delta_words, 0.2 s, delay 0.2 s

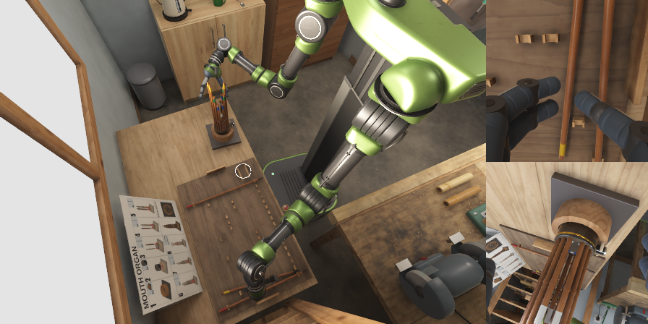R -153 974 871, 1 73 -68, 82 39 43, 126, tips 0 -75 146, 12 74 147, -12 74 147. L 39 1085 -1, -2 100 7, 26 7 -96, 13, tips 0 16 145, 12 -14 147, -12 -14 146. Base. Camera 1911, 0 90 45, 100 0 0

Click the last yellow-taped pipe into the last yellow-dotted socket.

R right 0t500501500i500500500m500500500 L down 11 tipaway 0 open 1t500500500i500500500m500500500 B500500500
